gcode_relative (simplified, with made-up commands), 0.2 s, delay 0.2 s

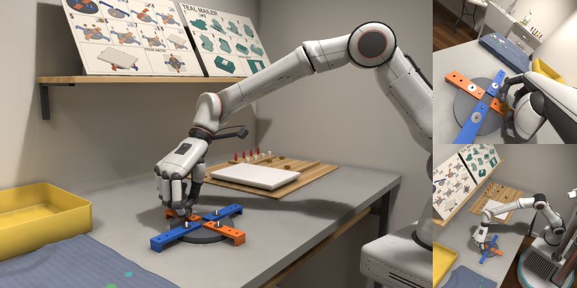R 477 491 26, 0 -1 -100, -24 97 -1, 0, tips 9 52 154, 40 81 156, 9 64 98, -14 59 89, -31 58 80. Base. Camera -263 913 358, 81 -56 -18, -57 -82 0

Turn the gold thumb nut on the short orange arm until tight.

M100 (thumb) 2.1 -1.5 -0.1
M100 (index) -1.8 1.7 -0.1
